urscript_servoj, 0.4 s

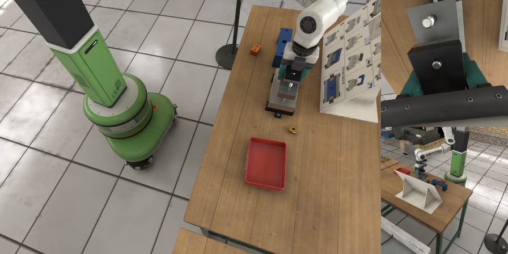R joints -56 68 96 78 -69 -81 58, 834 102 932, 0 0 -100, 99 12 0, 56. Torso joints 568. Base. Camera 796 -507 1561, -27 40 -87, 90 43 -8
servoj([-0.9740, 1.1852, 1.6673, 1.3532, -1.2093, -1.4055, 1.0196])
rq_move(103)
set_torso([0.568])
set_base([0.000, 0.000, 0.0000])

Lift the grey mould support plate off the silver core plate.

servoj([-0.9978, 1.2866, 1.5910, 1.4706, -1.2886, -1.5244, 0.9669])
rq_move(130)
set_torso([0.569])
set_base([0.000, 0.000, 0.0003])
